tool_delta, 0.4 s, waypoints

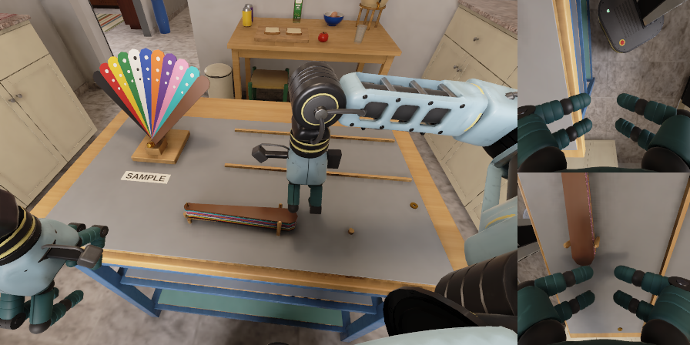R 86 380 281, 5 100 0, 11 0 99, 22, tips 19 -19 109, 19 19 109, -19 20 109, -19 -19 109. L -267 372 116, 0 100 0, -11 0 -99, 28, tips 19 22 109, 19 -22 108, -19 -22 109, -19 23 109. Head -24 48. Camera 459, 0 74 67, 100 0 0

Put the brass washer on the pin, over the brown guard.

R340530509500492500500t500500500i500500500m500500500r500500500 L500500500500500500501t500500500i500500500m500500500r500500500
